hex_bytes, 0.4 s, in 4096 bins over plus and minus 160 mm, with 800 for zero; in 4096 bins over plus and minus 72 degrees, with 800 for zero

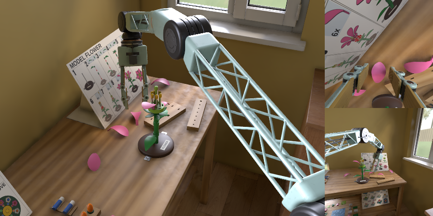R -106 889 1331, 5 92 -39, 99 -1 12, 60. Base. Camera 943, 1 57 82, 100 -1 0

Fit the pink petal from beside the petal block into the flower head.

80D8008F3800800800A83800800800
